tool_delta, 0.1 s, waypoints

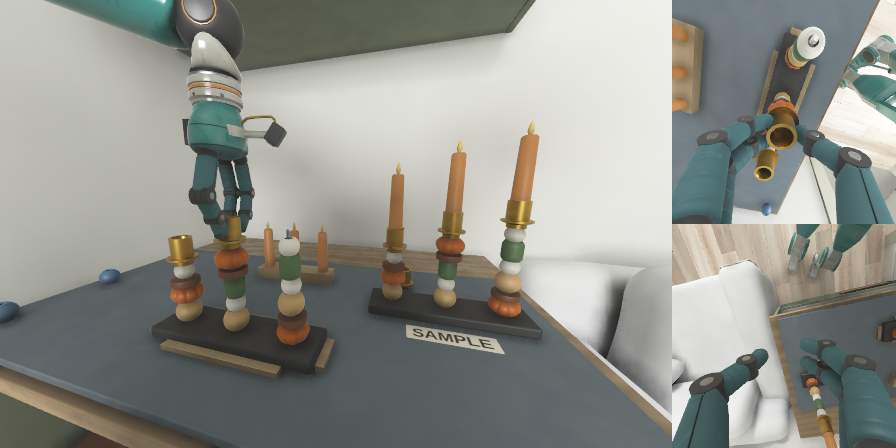R 254 -47 56, 1 100 0, -91 1 42, 34, tips 0 -26 146, 12 25 147, -12 25 147. L -149 58 300, -1 100 -1, -1 -1 -100, 19, tips 0 18 144, 12 -20 146, -12 -17 146. Base. Head 46 11. Camera 248, 0 19 98, 100 0 0

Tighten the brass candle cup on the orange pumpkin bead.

R500499500499500499499t500501500i500500500m500500500 L502499499500501531486t500470483i500526489m500524489 B500500500 E499500
